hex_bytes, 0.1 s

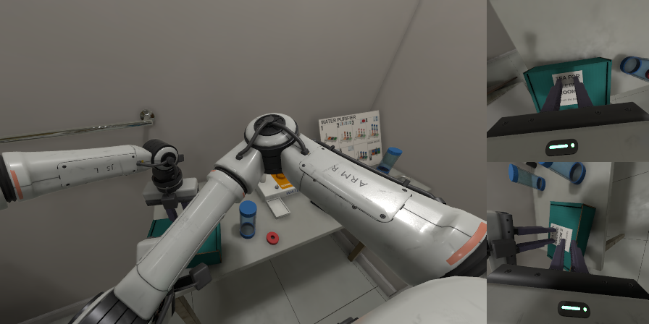R -164 429 206, -11 74 66, 11 67 -73, 14. L -191 460 310, 0 100 -1, 99 0 15, 30. Base. Camera 555, 0 58 82, 100 0 0

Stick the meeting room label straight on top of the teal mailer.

8358207D1800800800E3F784806815800800800C4E800800800
